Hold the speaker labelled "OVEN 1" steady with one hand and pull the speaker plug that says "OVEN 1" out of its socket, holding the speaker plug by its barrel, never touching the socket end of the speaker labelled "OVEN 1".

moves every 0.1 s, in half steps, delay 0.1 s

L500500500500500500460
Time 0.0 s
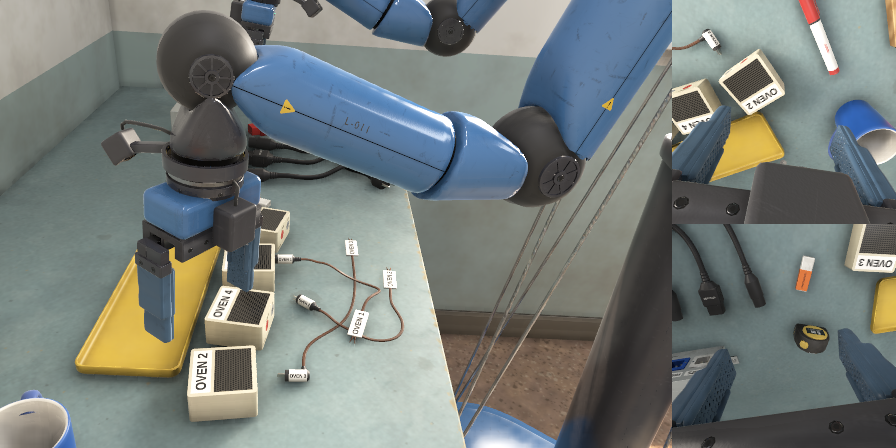C530 R468578502486599497503498400094e550549499 L475592360493600499444495417094e553557381

R501504489502488501500 L505502511500510502460
R506508474505468503500 L511506526500524506460
R509516454507446504500 L520510545497540511500
R511524437510428508500 L528512561495554514460
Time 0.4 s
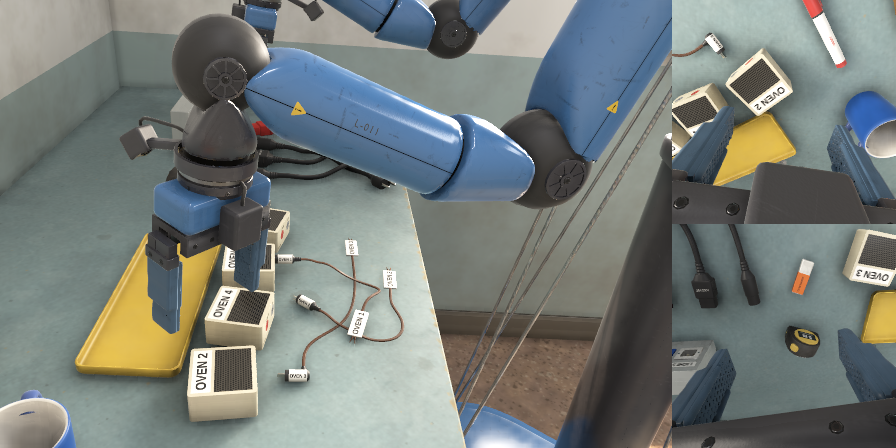C530 R468580498485599498520501402094e551550498 L476593364490599499435493425081e555558382

R513526431515418509500 L532516570494560516460
R513528429517416508500 L531516573494562516473
R510528427517416508500 L531518573492564517500
R510530427516416506500 L529518573488564518500
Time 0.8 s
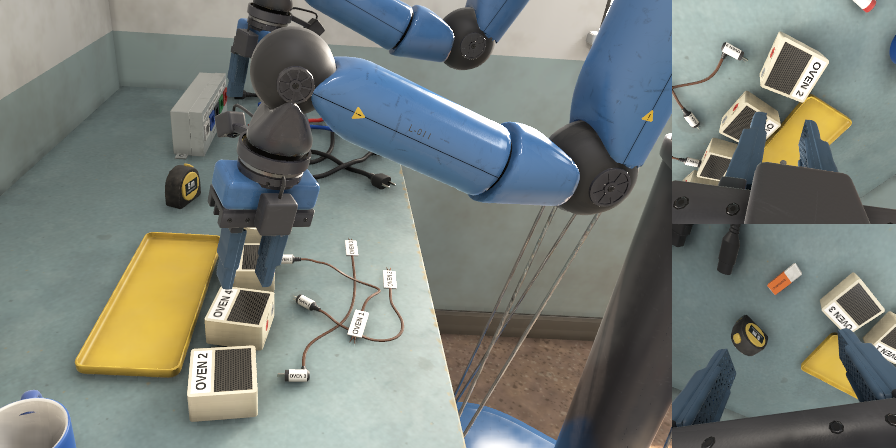C530 R471586482481598498573513433094e557553493 L483597379478598501409480463033e570562388

R511530429517416508500 L529518573486562518500
R511532429518416508500 L529518573486560518500
R511530429518416508500 L528520571484560519500
R511530429518416508500 L527520572482560519500
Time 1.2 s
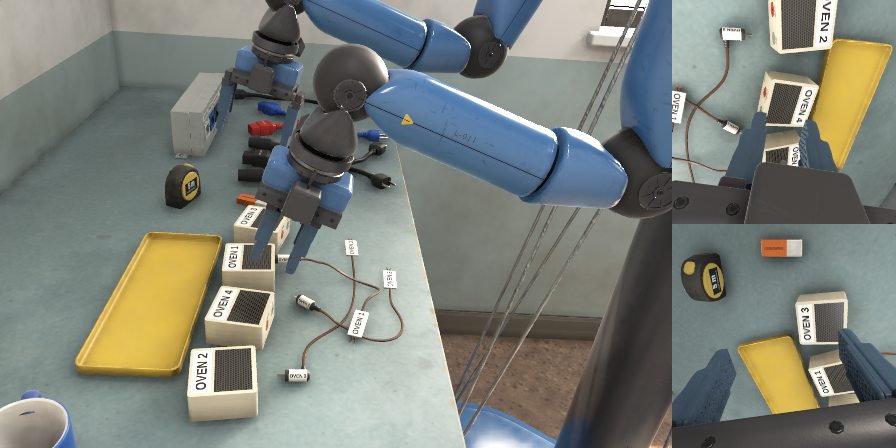C530 R473593466477597498597523492094e561555488 L489601396466594504407466511033e586563389

R509532430521416509500 L527520572480560520500
R509534432523416509500 L527520572478558520500
R509536432523416509500 L525522572476556520500
R507538432523418509500 L523524573474556521500
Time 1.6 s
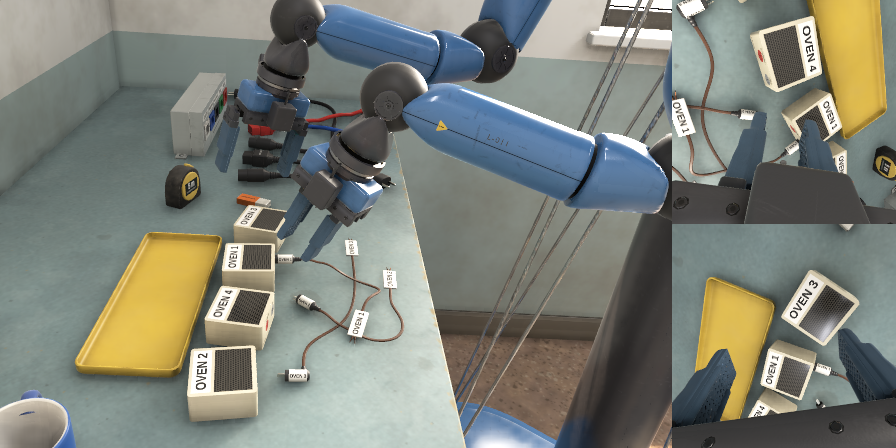C530 R475600451472596497579524556094e564555483 L495605411454589506428459556033e597562386

R505538433525418508500 L521526573472556521500
R504540433525418508500 L521528573471556522500
R499542440525422508500 L513530567471550522500
R498544451522430507500 L505534559472544520500
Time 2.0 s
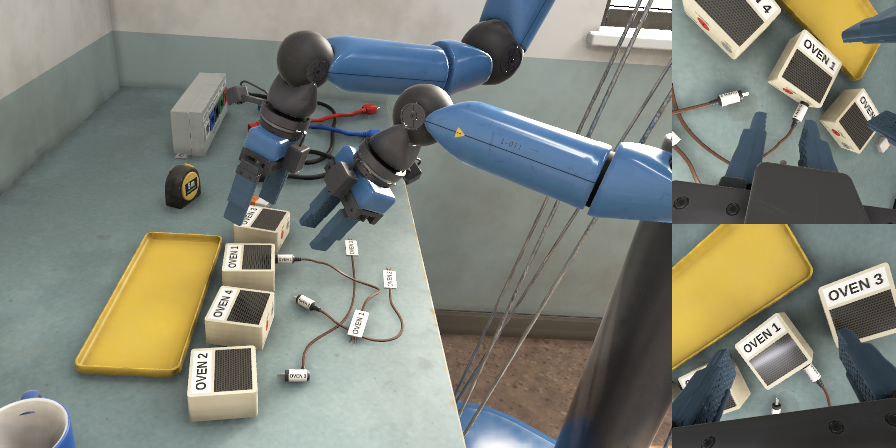C530 R476609436469595497529513595094e564554478 L500611428443582509465467588033e600561380

R496538468518444506500 L497530544479536514500
R494528483512462505500 L492524525486524510500
R496516493507480502500 L492514510491512506500
hold
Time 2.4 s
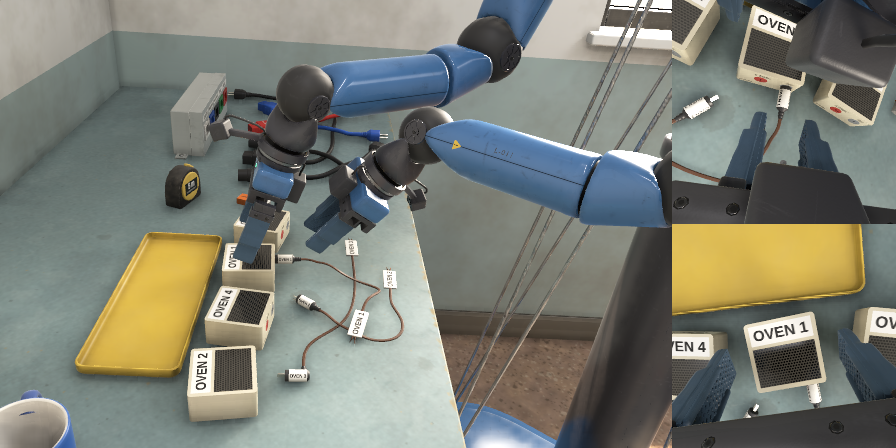C530 R475617430466594497492500600094e562553474 L499617435437577510490479597033e597561379

hold
hold
R498502500 L500502500
R494512500 L494508500
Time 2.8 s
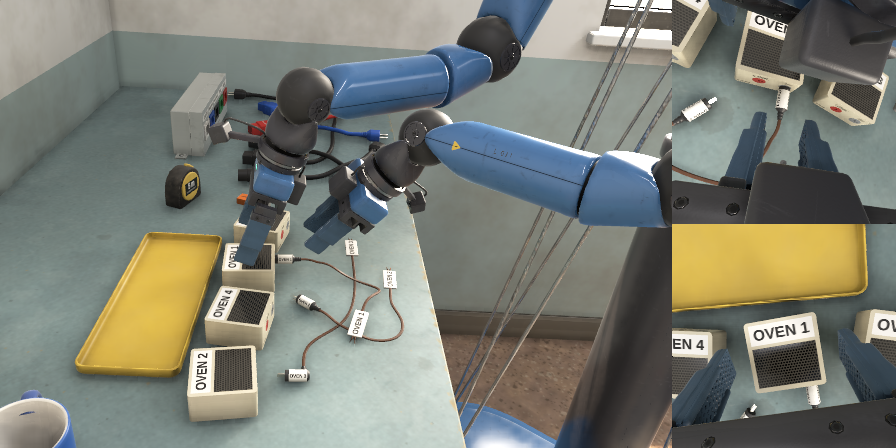C530 R475617430466594497491500600094e562552474 L499618436437577510490479597033e597561379

R489522497 L485514498
R484532496 L481522499
R483540496 L478526502500502500500
R485538498 L478528502
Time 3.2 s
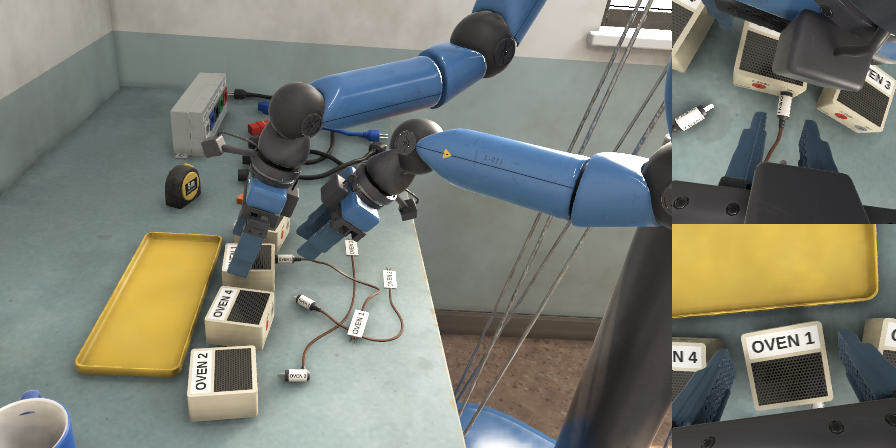C530 R472623429466594497491500600094e559551472 L495622435437577510491479597033e595562381

R489530499500500500460 L478526502
R494520500498500500460 L480522503
R496512501498500500460 L486518503500500500467
R498504500500500500460 L490512502
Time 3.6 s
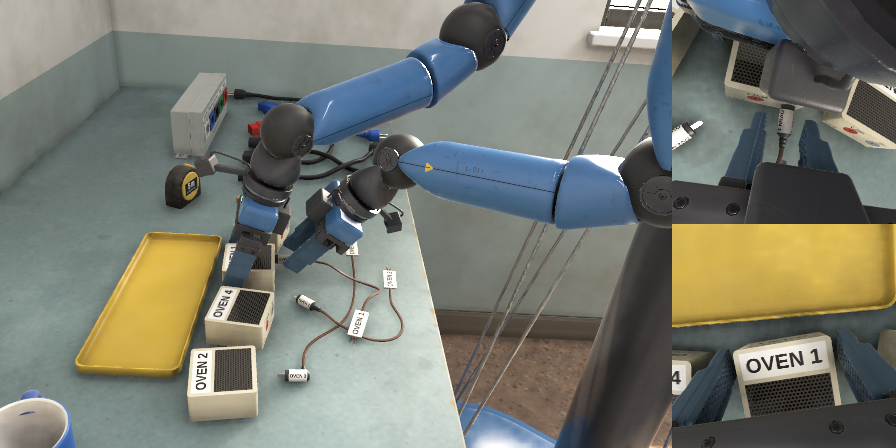C530 R470629429466594496491501600084e555547470 L491627436437577511491479597033e591563384

R500500500500500500460 L494508501
R500500500500500500490
R500500500500500500490
R500500500500500500490
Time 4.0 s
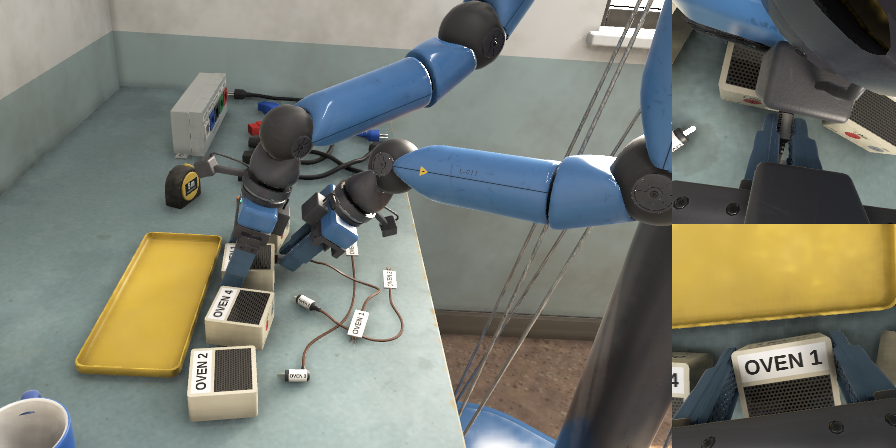C530 R470630429466594496491500600079e554547470 L489629436437577511491479597013e590563386

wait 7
L504500499
L508500500
L515500500
L523500500
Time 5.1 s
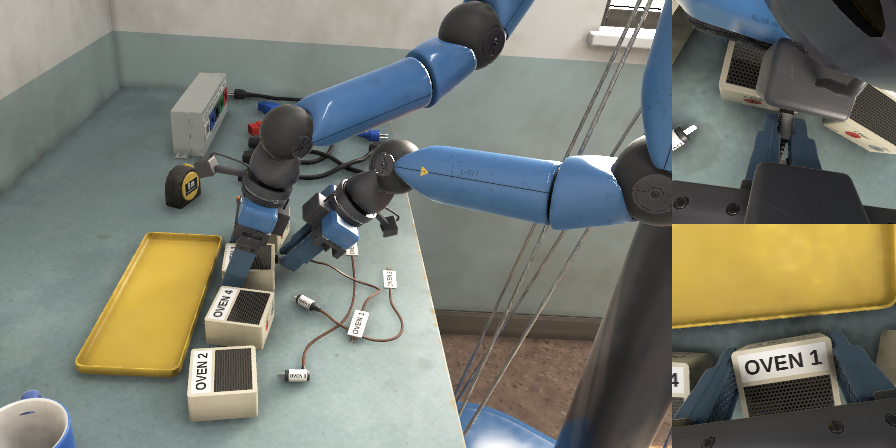C530 R470630429466594497491501600079e554547470 L490629436437577511491479597013e590563385

L527500501
L529500501499502496500
L523500502494510493500
L521504501487518489500
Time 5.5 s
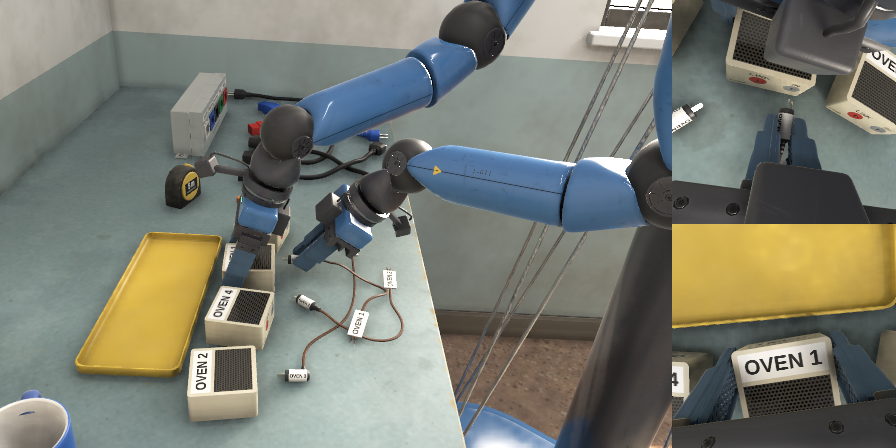C530 R470630429466594496491501600079e554547470 L495629437438578511492480598013e592562383

L518506499482522486500
L516506498482524486500
L514508497482522488500
L511508495485518489500
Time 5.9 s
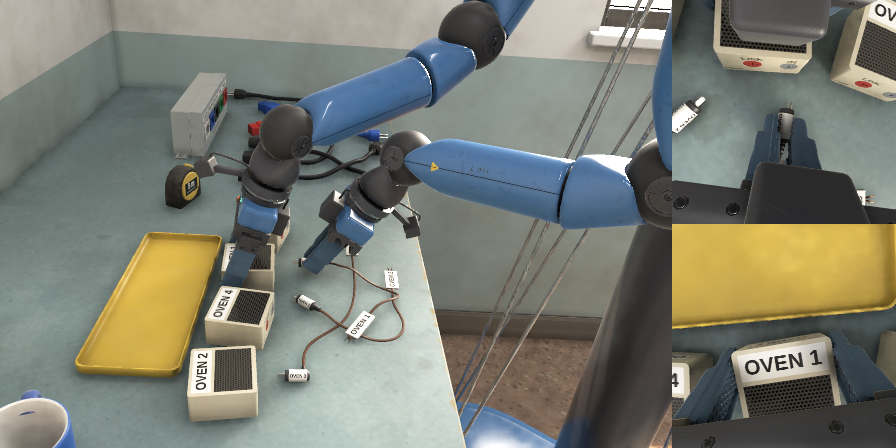C530 R470630429466594496491501600079e554547470 L499630436448585510508493599013e592562383

L507506496489512490500
L503504497492508494500
hold
hold
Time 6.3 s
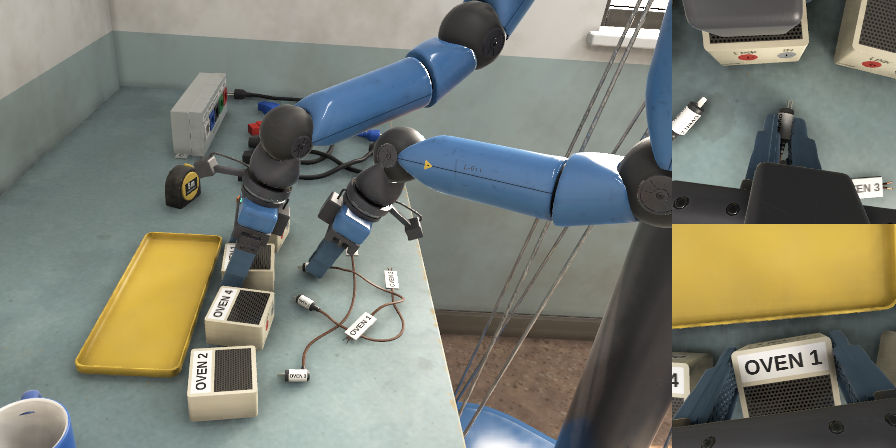C530 R470630429466594496491501600079e554547470 L501631436454588508516500599013e591563385

hold
hold
R500500500500500500515 L500500500500500500520
hold
hold
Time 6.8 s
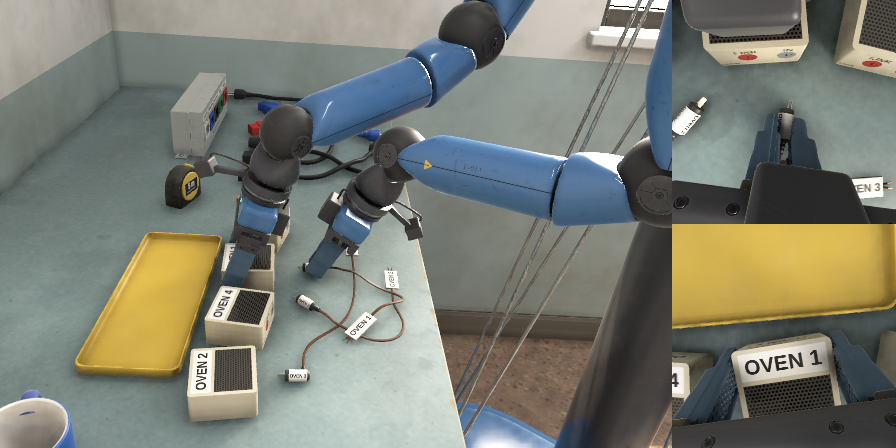C530 R470630429466594496491501600079e554547470 L501631436454588508516500599013e591563385

hold
hold
L502500500
R502490500 L502490500
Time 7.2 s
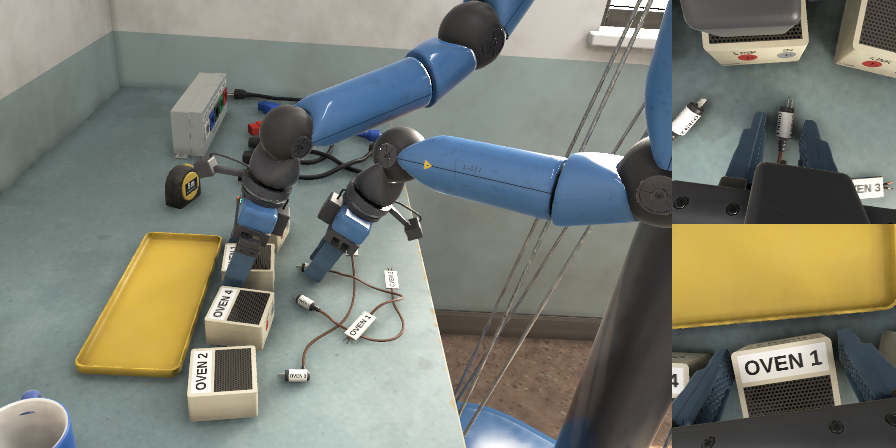C530 R470630429466594496491501600094e554547470 L501631436454588508516500599033e591563385

R502472500 L504472499
R506452500 L509452496
R513432501 L518434491
R521422503 L528424487
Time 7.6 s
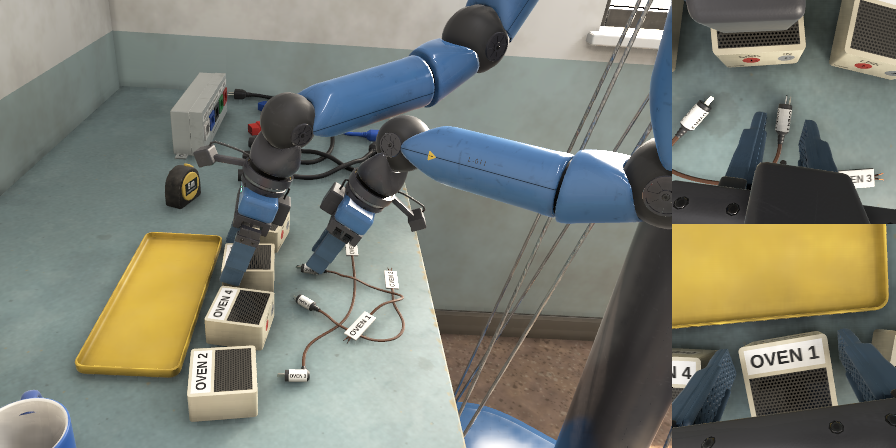C530 R470624429466594496491501600094e557549471 L502626435454588508516500599033e593562383

R525418502 L531422484
R523430500 L529436484
R516450500 L522454488
R508472500 L513472493
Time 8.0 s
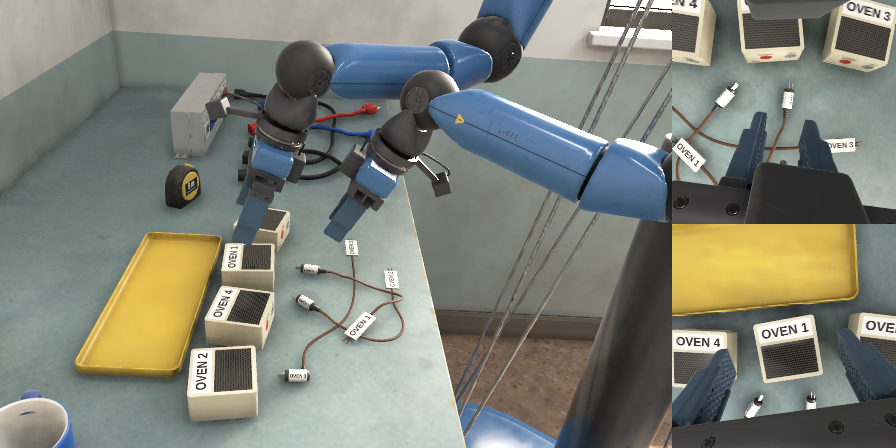C530 R475607429466594496491501600094e563553474 L508610432454588508516500599033e598561379

R502488500
R500498500
hold
hold
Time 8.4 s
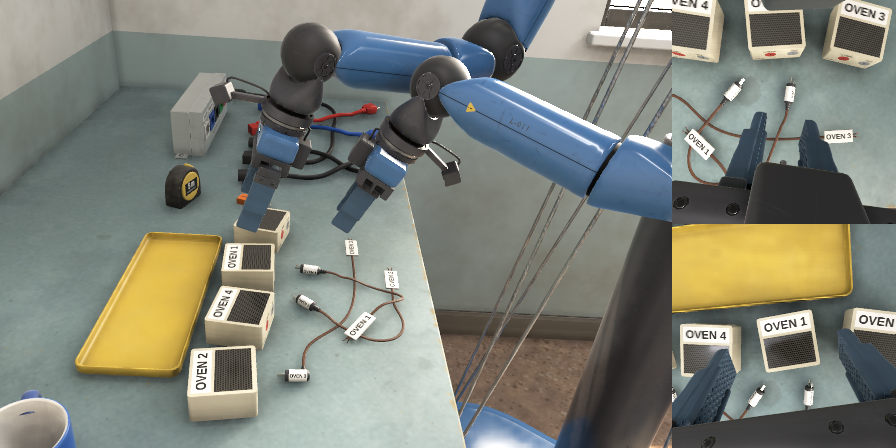C530 R476603429466594496491501600094e563553474 L510606431454588508516500599033e600561377

hold
hold
hold
hold
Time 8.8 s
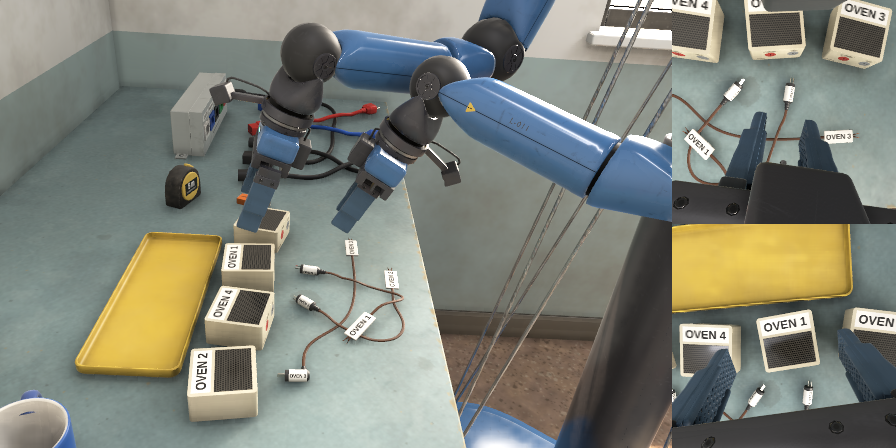C530 R476603429466594496491501600094e563553474 L510606431454588508516500599033e600561377

hold
hold
hold
hold
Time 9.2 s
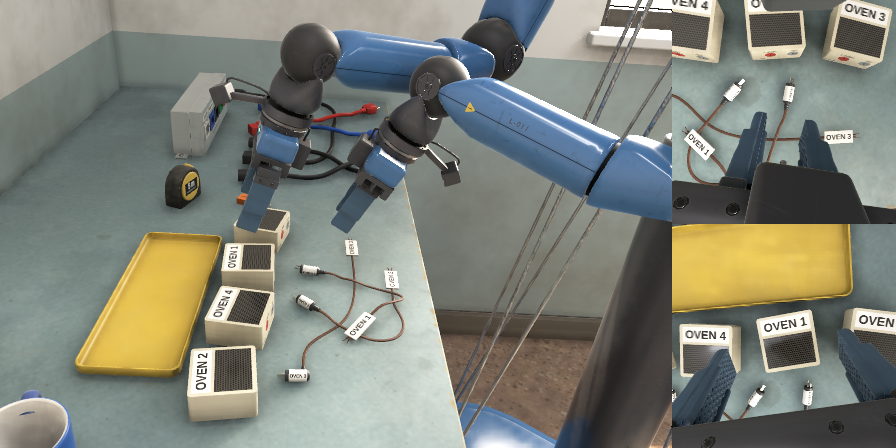C530 R476603429466594496491501600094e563553474 L510606431454588508516500599033e600561377

hold
hold
hold
hold
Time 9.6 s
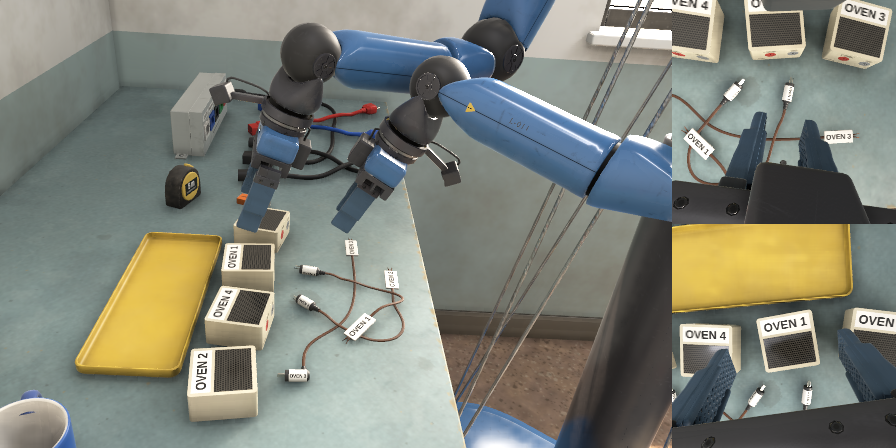C530 R476603429466594496491501600094e563553474 L510606431454588508516500599033e600561377

hold
hold
hold
hold
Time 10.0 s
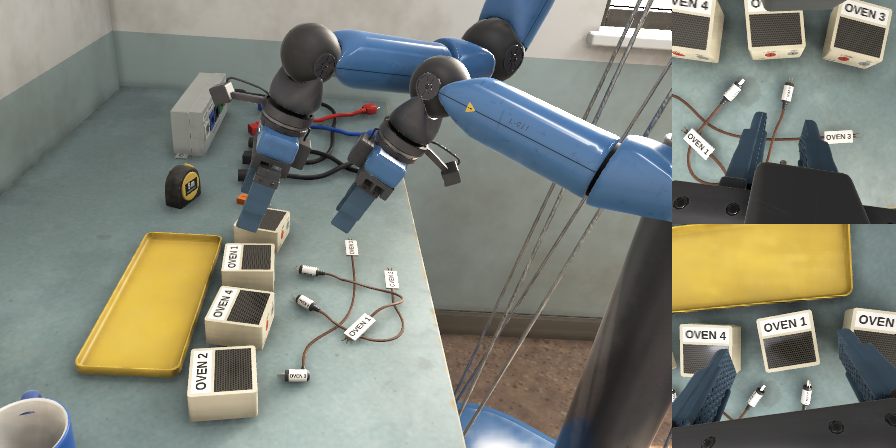C530 R476603429466594496491501600094e563553474 L510606431454588508516500599033e600561377

hold
hold
hold
hold
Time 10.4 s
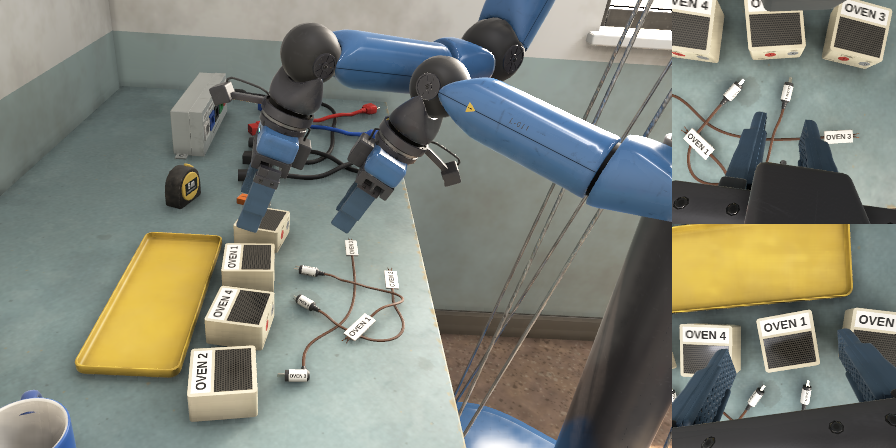C530 R476603429466594496491501600094e563553474 L510606431454588508516500599033e600561377

hold
hold
hold
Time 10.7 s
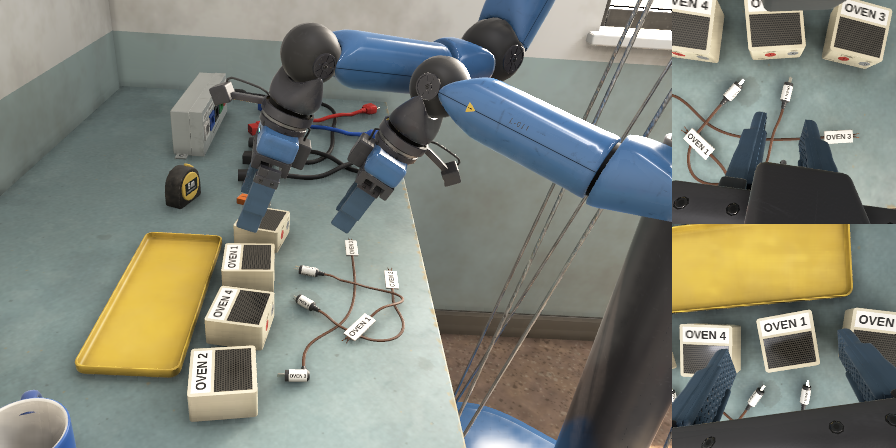C530 R476603429466594496491501600094e563553474 L510606431454588508516500599033e600561377

hold
hold
hold
hold
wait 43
done
